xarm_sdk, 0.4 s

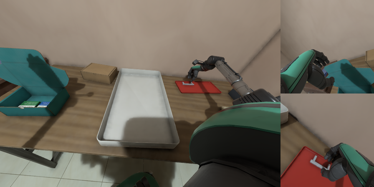R 455 -744 890, 0 0 -100, 87 -50 0, 29, tips 15 23 124, 21 67 125, 4 67 125, -12 68 122, -28 70 109. L 630 182 1168, 58 -5 -81, -81 9 -58, 45, tips 15 -17 124, 21 -77 125, 4 -77 125, -13 -78 121, -28 -79 109. Base. Head -31 35. Camera 140 -46 1279, 60 -42 -68, -52 -85 8
right.set_servo_cartesian([454.9, -743.9, 890.2, 179.9, -0.2, 60.0])
right.set_gripper_position(254)
right.move_thumb(15.0, 23.3, 123.7)
right.move_index(21.0, 66.7, 125.0)
right.move_middle(3.9, 67.4, 124.7)
right.move_ring(-12.3, 67.9, 121.5)
right.move_little(-27.8, 70.2, 109.2)
left.set_servo_cartesian([630.0, 181.5, 1167.7, -144.3, 0.7, -96.1])
left.set_gripper_position(400)
left.move_thumb(15.0, -16.8, 123.9)
left.move_index(21.0, -76.9, 125.0)
left.move_middle(3.7, -77.2, 125.2)
left.move_ring(-12.9, -77.5, 121.2)
left.move_little(-27.7, -79.0, 109.1)
base.move(0.0, 0.0, 0.0)
head.move(-31.4, 35.5)

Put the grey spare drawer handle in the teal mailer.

right.set_servo_cartesian([455.6, -743.4, 858.7, 179.9, -0.1, 61.8])
right.set_gripper_position(269)
right.move_thumb(15.0, 24.0, 124.8)
right.move_index(21.0, 68.8, 125.4)
right.move_middle(3.9, 69.9, 125.4)
right.move_ring(-12.8, 69.9, 121.6)
right.move_little(-27.8, 71.6, 109.1)
left.set_servo_cartesian([630.0, 181.6, 1167.6, -144.3, 0.7, -96.1])
left.move_ring(-12.9, -76.8, 121.2)
left.move_little(-28.0, -78.4, 109.5)
base.move(0.0, -0.1, 0.0)
